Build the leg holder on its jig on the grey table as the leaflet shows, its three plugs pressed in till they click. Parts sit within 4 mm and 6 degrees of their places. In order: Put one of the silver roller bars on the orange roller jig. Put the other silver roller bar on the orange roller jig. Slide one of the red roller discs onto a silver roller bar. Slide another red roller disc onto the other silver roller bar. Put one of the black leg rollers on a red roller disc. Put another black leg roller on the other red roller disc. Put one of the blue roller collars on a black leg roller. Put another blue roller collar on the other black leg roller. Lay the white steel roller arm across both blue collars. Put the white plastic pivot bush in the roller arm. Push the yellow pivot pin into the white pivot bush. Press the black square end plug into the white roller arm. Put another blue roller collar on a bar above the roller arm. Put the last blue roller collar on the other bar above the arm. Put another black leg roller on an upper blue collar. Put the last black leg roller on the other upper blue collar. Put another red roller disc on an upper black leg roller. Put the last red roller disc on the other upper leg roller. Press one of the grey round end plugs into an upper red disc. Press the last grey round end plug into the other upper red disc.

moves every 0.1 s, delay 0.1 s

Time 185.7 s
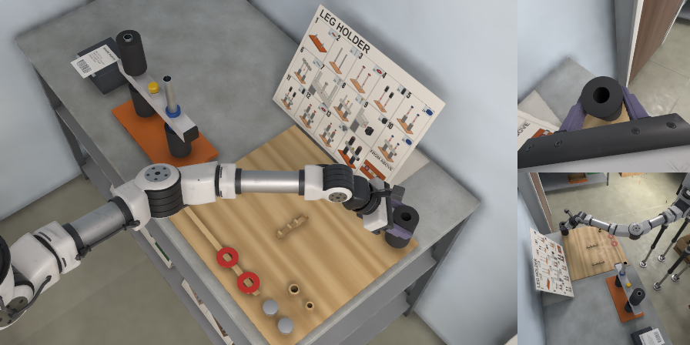C556 R579787411574567497496500400057e445750410

R464469519500500501500e467495529
R458471521
R455472522
R454473523
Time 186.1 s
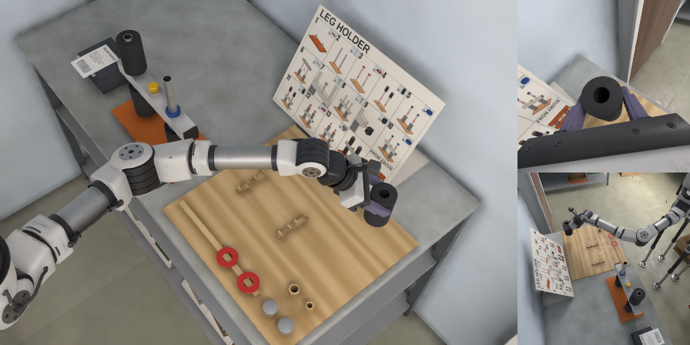C556 R562775420574567498496501400057e429748422

R454474523
R454474522
R454474522
R454474522
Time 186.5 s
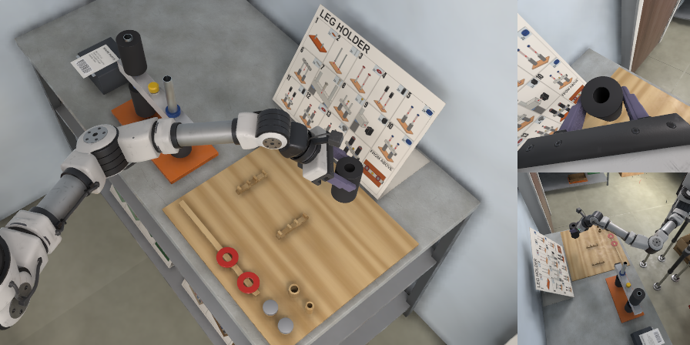C556 R543764429574567498496500400057e412746431

R454473522
R454472522
R454473522
R455473522
